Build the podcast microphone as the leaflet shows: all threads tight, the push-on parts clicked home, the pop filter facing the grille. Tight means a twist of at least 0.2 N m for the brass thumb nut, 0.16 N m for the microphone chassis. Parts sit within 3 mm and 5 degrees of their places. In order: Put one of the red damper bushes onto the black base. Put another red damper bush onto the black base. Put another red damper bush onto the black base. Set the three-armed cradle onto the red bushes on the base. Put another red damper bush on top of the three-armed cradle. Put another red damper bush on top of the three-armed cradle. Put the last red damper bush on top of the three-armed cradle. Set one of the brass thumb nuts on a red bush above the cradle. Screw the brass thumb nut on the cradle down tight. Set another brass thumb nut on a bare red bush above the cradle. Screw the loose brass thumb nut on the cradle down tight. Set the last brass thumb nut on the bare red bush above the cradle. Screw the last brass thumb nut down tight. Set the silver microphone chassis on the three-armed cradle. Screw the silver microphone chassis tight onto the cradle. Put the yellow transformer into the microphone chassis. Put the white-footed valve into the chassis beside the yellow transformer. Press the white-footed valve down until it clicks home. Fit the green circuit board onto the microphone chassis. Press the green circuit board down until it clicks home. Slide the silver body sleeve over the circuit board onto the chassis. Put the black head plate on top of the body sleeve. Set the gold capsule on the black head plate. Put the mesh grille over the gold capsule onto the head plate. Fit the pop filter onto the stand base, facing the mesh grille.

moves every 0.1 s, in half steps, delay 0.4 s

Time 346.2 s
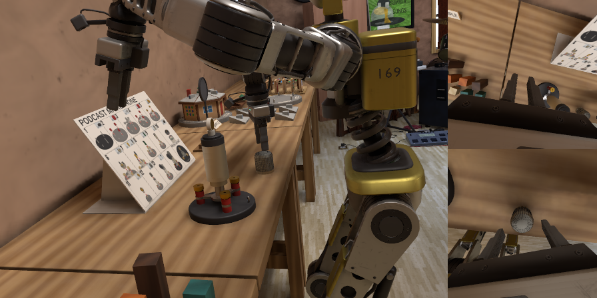C517 R518589551500600500490500600076e541528620 L444530449467594509526500597021e502503390

L502500501
hold
L500500500
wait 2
R500518500
R500534500
R500544500
R500544500
R500542500
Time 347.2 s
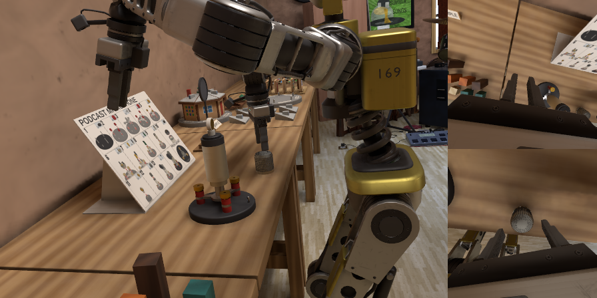C517 R518589551500600500490500600076e541528620 L444530449467594508526500597021e502503390

R500538500
R500526500
R500514500
hold
hold
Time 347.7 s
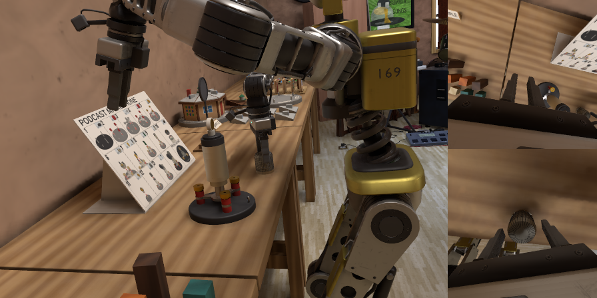C517 R518600551500600500490500600076e541534619 L444530449467594508526500597021e502503390

R500500500499500502460
R500500500499500502460
R500500500500500500460
R500500500500500500490
R500500500500500500490
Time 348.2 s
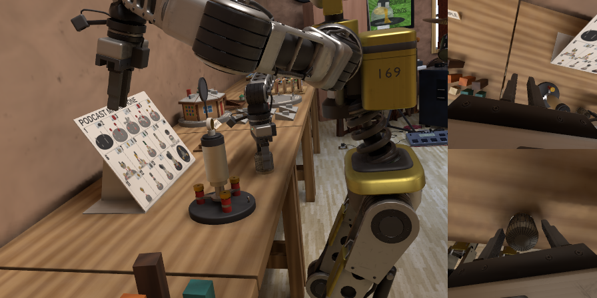C517 R518604551500600500490500600076e542536618 L444530449467594508526500597021e502503390

R500500500500500500490
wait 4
R499470498
R493440494
R484418485
R474408476
R466406467
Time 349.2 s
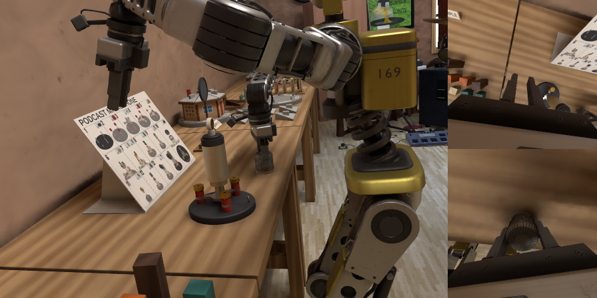C517 R518604551500600500490500600054e542536619 L444530449467594508526500597021e502503390

R461408462
R460410459e449448462 Le500500500
R460412459e453446461
R457412461e457448456
R457412461
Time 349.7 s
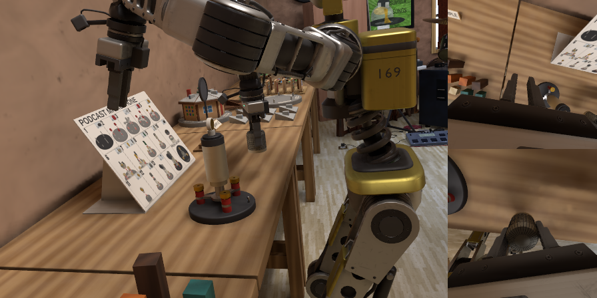C517 R513583547499600500490500600054e534526616 L444530449467594508526501597021e502503390

R458410459
R458410459
R460412459500502500500e477436450
R460414459e487426450
R464424465e493434454
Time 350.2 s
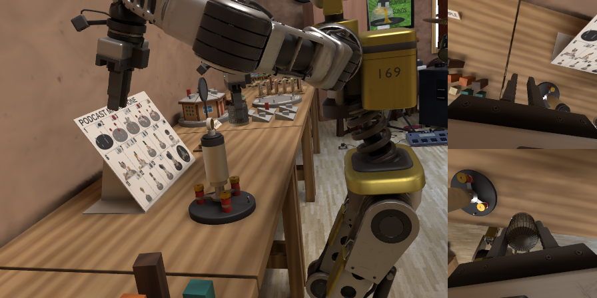C517 R502559536500600500490500600054e522513605 L444530449467594508526501597021e502503390

R471440471e500442463
R484466485e504462478
R495488494
hold
hold
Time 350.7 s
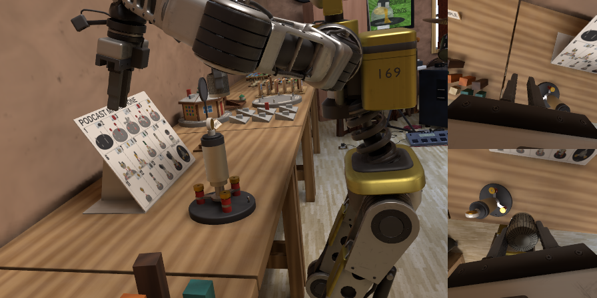C517 R492537526500600500491500600054e516496591 L444530449467594508526501597021e502503390

B500500501
B500500509
B500500524
L501500498 B500500541
R499500498 L501500496 B500500555
B500500564
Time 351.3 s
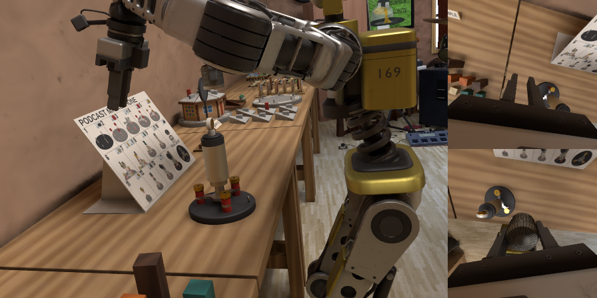C517 R489531523500600500491500600054e516491588 L444530449467594508526500597021e503503390

R501500498 L501500498 B500500568
B500500566
B500500559
B500500548
B500500533
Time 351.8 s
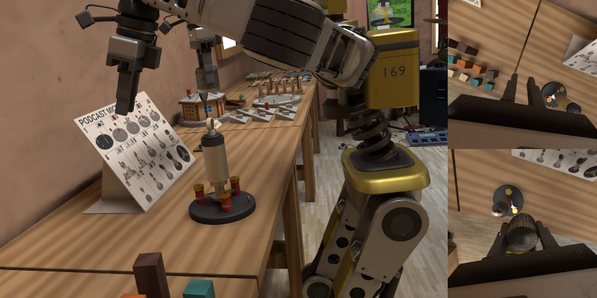C517 R486531509500600500475500597054e503491578 L454530429466594503510501600021e521503379

R499498502 L499500502 B500500515
R499498504 L499500504
hold
hold
hold
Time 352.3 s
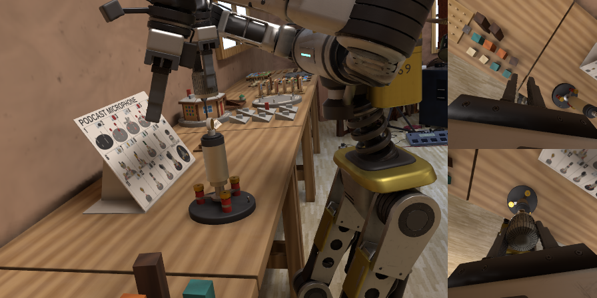C517 R486531491500600500457500590054e488491562 L470530406466594496490500599021e545503371

R500502500500508500500
R499508502500518500500
R499516502500526500500
R499524502500530500500
R499526502500532500500
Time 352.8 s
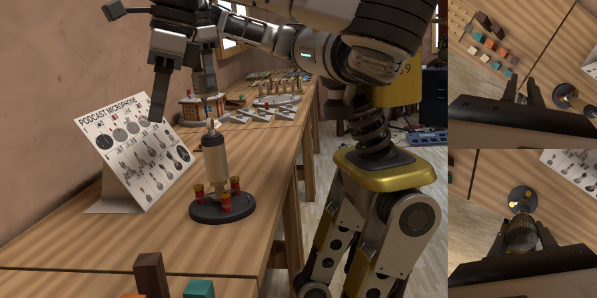C517 R486531491500600500456500590054e488491562 L470530406466594496489500599021e545503371

R499526502500532500500
R500528500498524499500
R500530500498514499500
R500518500
hold
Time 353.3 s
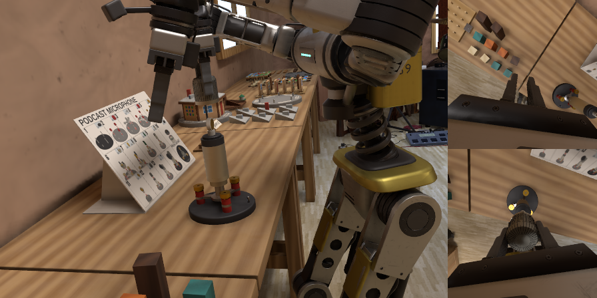C517 R485536492500600500478500598054e488492563 L470530406466594496489500599021e546503371

R500500500
hold
hold
R499506502502500501500
R499514502
R500518500
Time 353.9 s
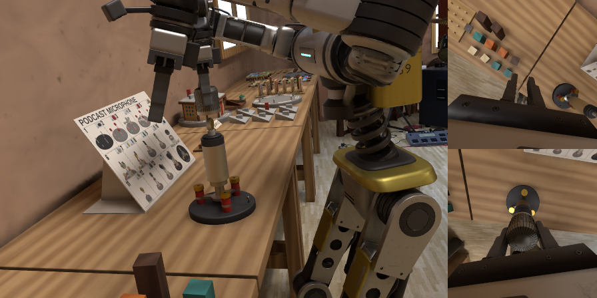C517 R485541492500600499490501600054e487495564 L470530406466594496489500599021e546503371

R500518500
R500522500
R500528500
R500532500
R500532500e498508501
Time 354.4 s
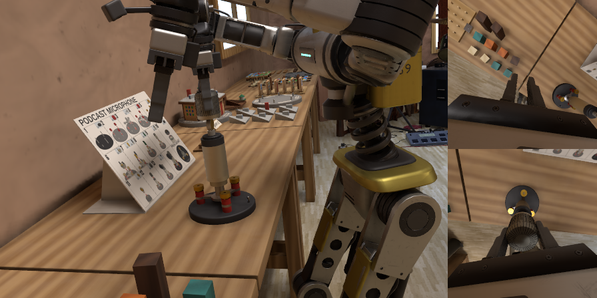C517 R485544492500600500490500600054e486496564 L470530406466594496489500599021e546503371

R500532500
R500528500
R499518502
hold
hold
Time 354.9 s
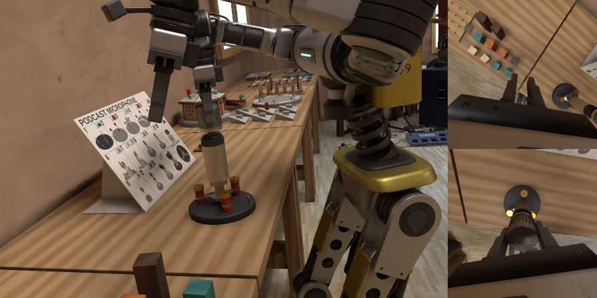C517 R485552492500600500490500600054e485499564 L470530406466594496489500599021e546503371

R500504500
R500506500
R500506500
hold
hold
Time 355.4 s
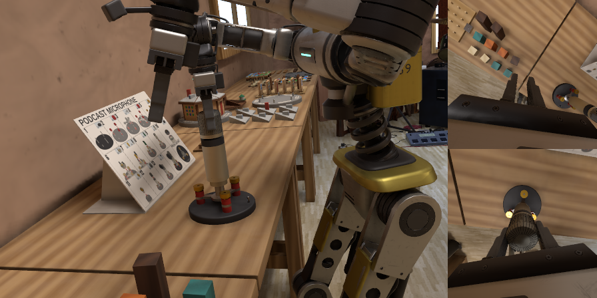C517 R485555492500600500490500600054e485500564 L470530406466594496489500599021e546503371

R500510500
R500518500
R500522500
R500524500
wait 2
R499512502
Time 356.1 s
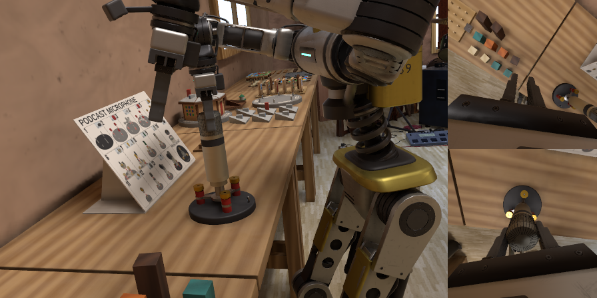C517 R485556492499600500490500600054e485501564 L470530406466594496489500599021e546503371

R499504502
R500502500
hold
hold
hold
R499502502500500500512
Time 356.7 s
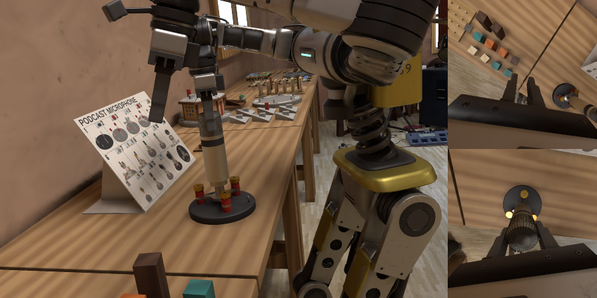C517 R485556492500600500490500600054e485501564 L470530406466594496489500599021e546503371

hold
hold
hold
R501496498
R501474498
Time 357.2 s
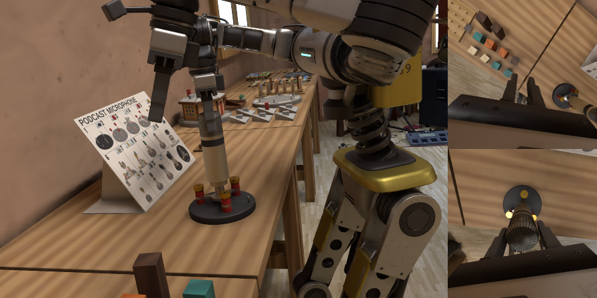C517 R485556492500600500490500600060e485501564 L470530406466594496489500599021e546503371

R500450500
R500436500
R499434504500506500500
R491434516502518501500
R482438532501530502500e519466526
R471448556499536502500e524472547
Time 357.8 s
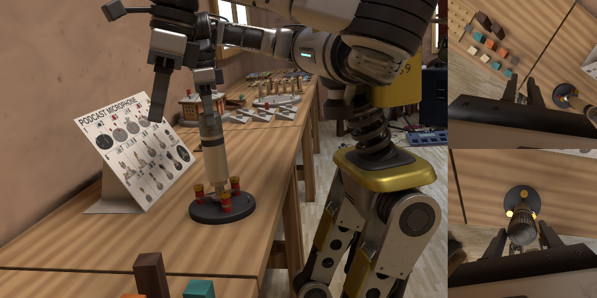C517 R485551492500600500490500600066e485499564 L470530406466594496489500599021e546503371

R461458576499538502467
R453470590501536502500
R450480594501532502500
R449488596501530502500
R449492598501528502500
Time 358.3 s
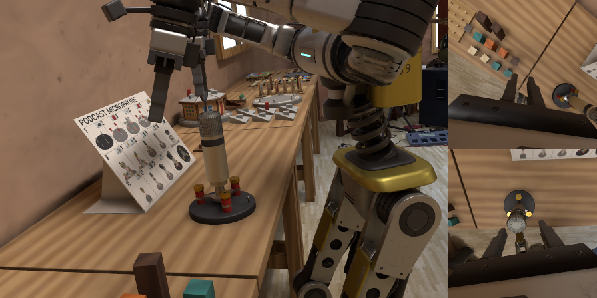C517 R483536497499600500506500600066e490491570 L470530406466594496489500599021e546503371

R448496599503528503500e529512556
R448500599503526505500e531510551
R449502598503524505500
R449504598503524503500
R448504599503524503500
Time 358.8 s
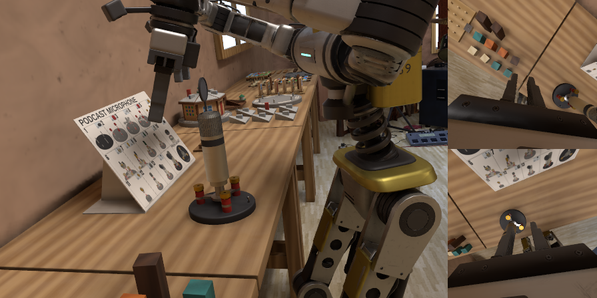C517 R468529524497600501539500592033e497493588 L470530406466594496489500599021e546503371

R448506599501522502500
R451506598501522502500
R454506601503524503500
R458506602503524503500e513502514
R462506603503524503500
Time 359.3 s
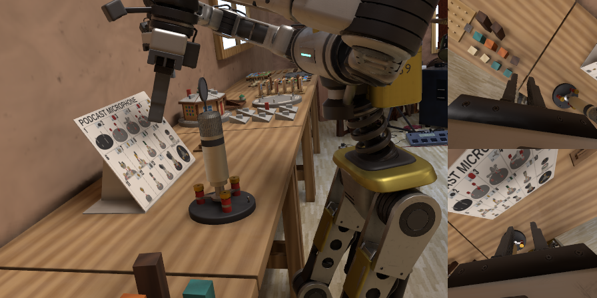C517 R455530551494600504559500581033e504497599 L470530406466594496489500599021e546503371

R465502605503526503500
R471504606502528501500
R477504608502528501500
R485502608502528501500
R493500608501530502500
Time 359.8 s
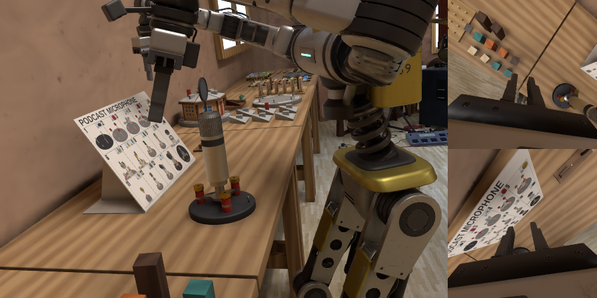C517 R443531578494600507575500566033e507500604 L470530406466594496489500599021e546503371

R504498609499532502500
R517496607498532499500
R531494603498532499500
R547492597498532499500
R559492590498532499500
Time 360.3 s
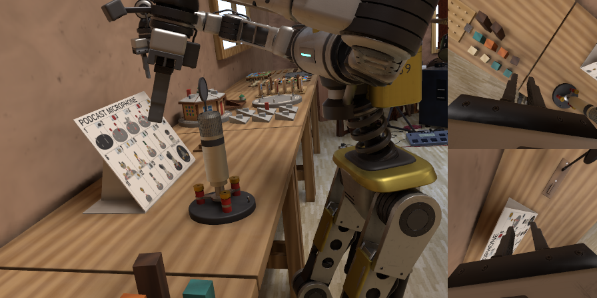C517 R437532607496599509590500543033e508501605 L470530406466594496489500599021e546503371

R570492583496532499500
R575492578494530500500
R578494577494530500500
R578500577496530501500
R574512574496532501500
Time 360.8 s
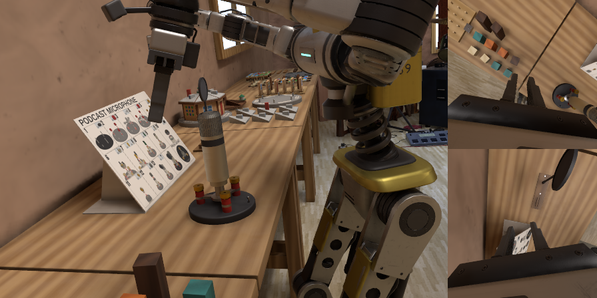C517 R446531632499600508598500518033e512501608 L470530406466594496489500599021e546503371

R566524567496530501500
R543538544496520499500
R520546518498510499500
R503532503500504500500
R500510500
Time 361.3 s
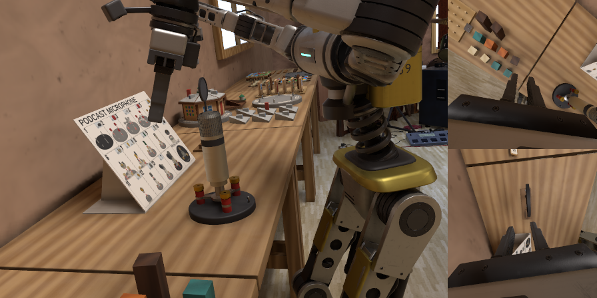C517 R468530655499600502599501486033e522503615 L470530406466594496489500599021e546503371

hold
hold
R498522501
R496546501
R496554501501502498500
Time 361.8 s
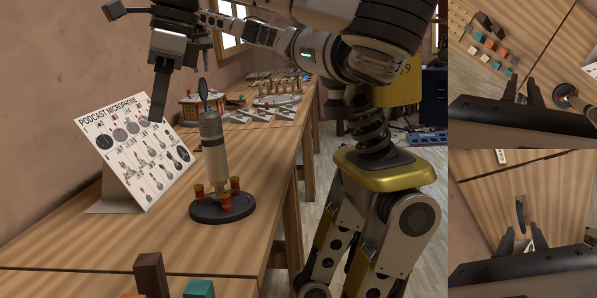C517 R474538661500600500597500476033e527508619 L470530406466594496489500599021e546503371

R496548501
R498532499
R500516500
R500506500
hold
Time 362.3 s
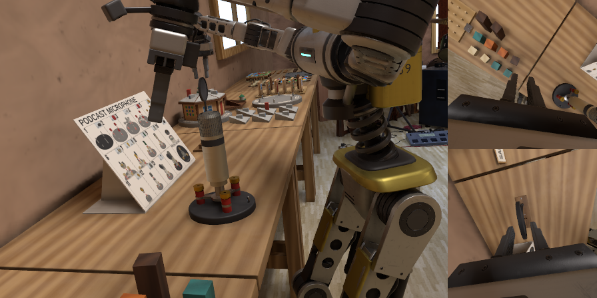C517 R473546661500600501597500475033e529511620 L470530406466594496489501599021e546503371

hold
R500500500500500500467
hold
hold
hold
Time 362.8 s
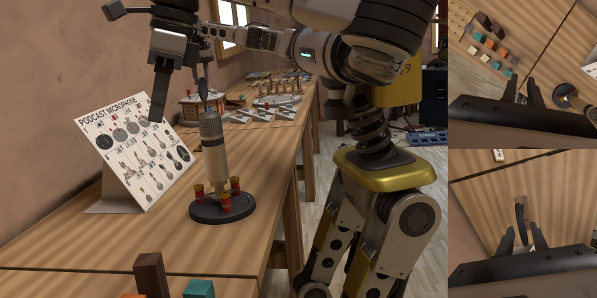C517 R473550661501600501597500475033e530513620 L470530406466594496489500599021e546503371

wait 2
R500474500
R497448495
R484442468502494501500
R474454440504486499500e502484499
R463476419504480499500
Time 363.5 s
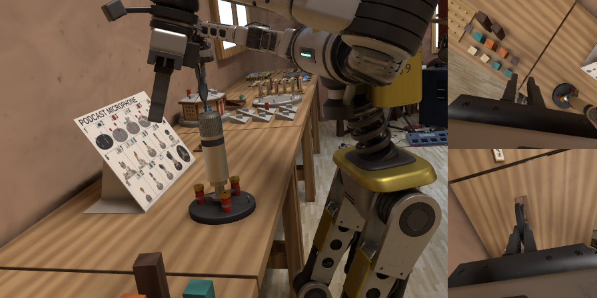C517 R473550661500600501597500475007e530513620 L470530406466594496489500599021e546503371

R458494407504476499500
R458506400504476499500
R461510397504480499500
R474508395504484499500
R486502390502488501500
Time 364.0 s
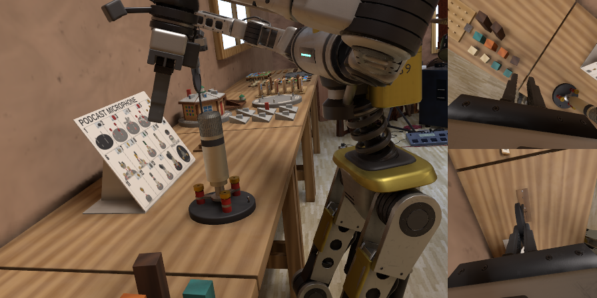C517 R468539650500600503599500483007e529509619 L470530406466594496489501599021e546503371

R499496389500492500500
R509492390
R515490390e495490496
R519488391e492484493
R523486392498502499500e486482490
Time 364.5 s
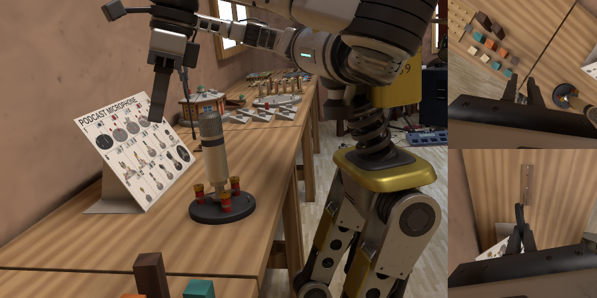C517 R460540622500600508600500501007e527510619 L470530406466594496489501599021e546503371

R525484393498504499500
R529482394498504499500
R533482393496506499500
R535482395496506501500
R535482395498508501500
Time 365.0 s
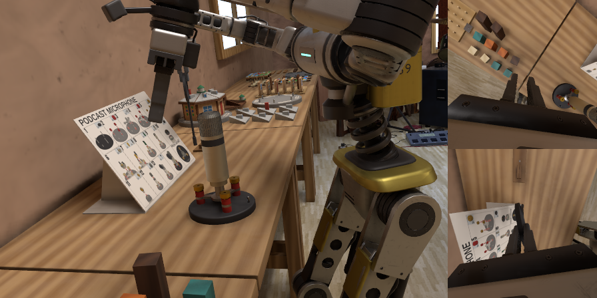C517 R464538593500600509600500502007e525507618 L470530406466594496489501599021e546503371

R535480395498508499500e468462468
R537480394496508499500e467456461
R538480397496508499500
R538480397496510499500
R538482397496510501500
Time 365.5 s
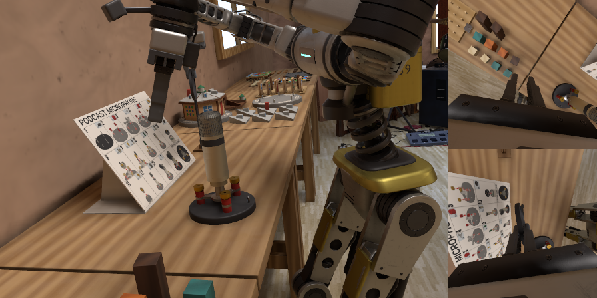C517 R473533565500600507600500497007e518501612 L470530406466594496489501599021e546503371

R539484395496508501500e468454439
R541486395496508501500
R540490397498510499500
R538496397498510499500
R539500395496508501500e478462417
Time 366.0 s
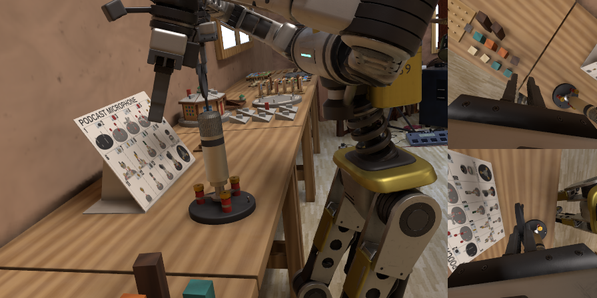C517 R483528537501600505599500488007e508490600 L470530406466594496489501599021e546503371

R538506397496508501500e483466414
R538518399496508501500e486474413
R533540408496508499500
R528558425498506499500
R517566455
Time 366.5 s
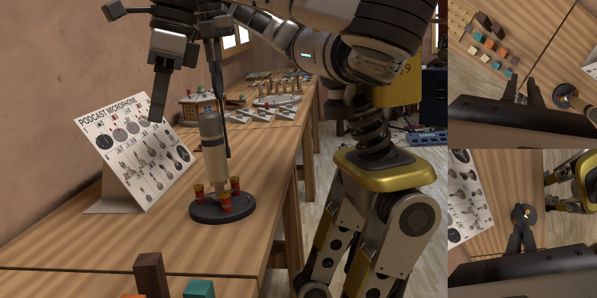C517 R494526509500600503598500481007e501479579 L470530406466594496489501599021e546503371

R508560481498502501500
R501536496
hold
R499502502
hold
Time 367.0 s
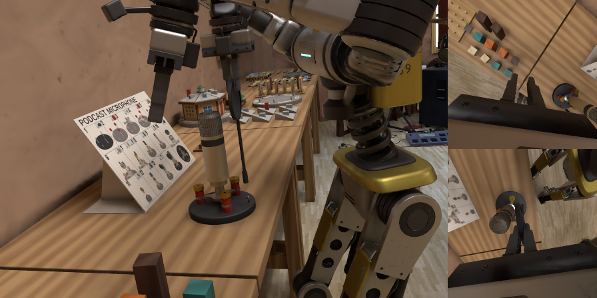C517 R502537488501600502597500475007e496477559 L470530406466594496489500599021e546503371

hold
R499502498
R499504498
R499510498
R500514500
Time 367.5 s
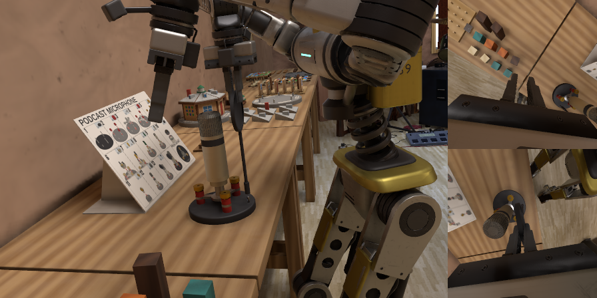C517 R502542488500600501597500474007e495478558 L470530406466594496489500599021e546503371

R500512500
hold
hold
hold
R500506500
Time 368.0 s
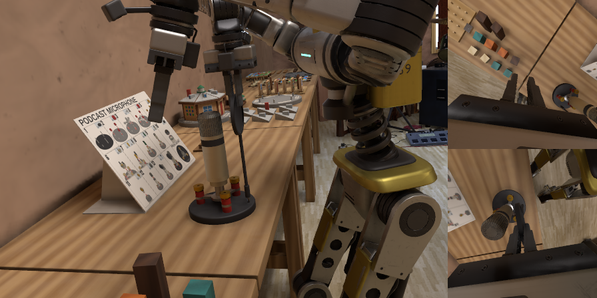C517 R502544487500600501597500474007e494479558 L470530406466594496489500599021e546503371

R500512500
R500516500
R500514500
R500508500
hold
R500504500
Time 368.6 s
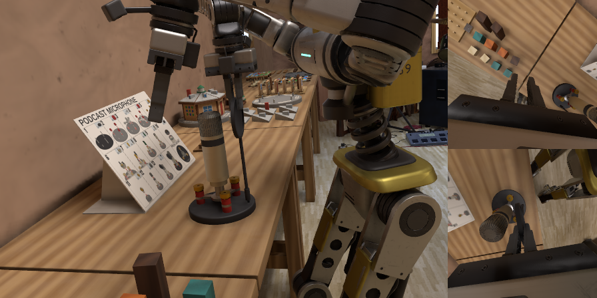C517 R502546487500600501597500474007e494480557 L470530406466594496489500599021e546503371

hold
hold
R499512502
R499518502
R500522500
R500526500
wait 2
R499514502
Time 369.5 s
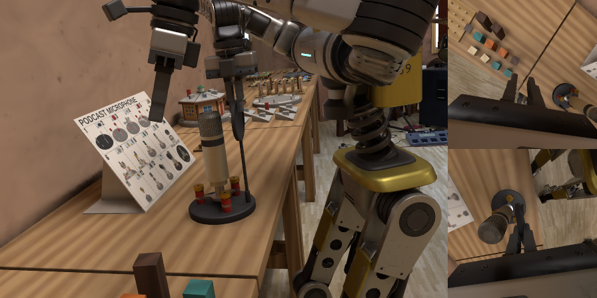C517 R502548487500600501597500474007e493480557 L470530406466594496489501599021e546503371

R499504502
R499502502
hold
hold
hold
